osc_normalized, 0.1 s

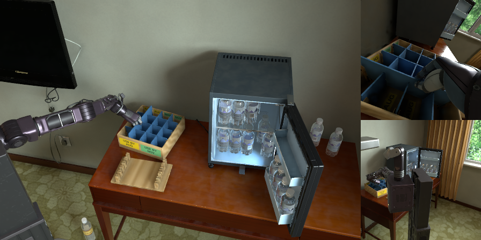R 202 -757 110, 11 -36 -93, -89 -44 6, 0, tips 12 33 104, 20 43 106, 5 44 105, -9 36 47, -18 35 43. Base. Camera -1198 -182 1425, 64 -39 -66, -54 -84 -3

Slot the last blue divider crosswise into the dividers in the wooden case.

[0.000, 0.002, -0.031, 0.000, 0.000, 0.000, 1.00, 0.006, 0.007, -0.006, 0.000, 0.000, 0.000, 0.000, 0.000, 0.000, 0.000, 0.000, 0.000, 0.000, 0.000, 0.000, 0.000, 0.000, 0.000]
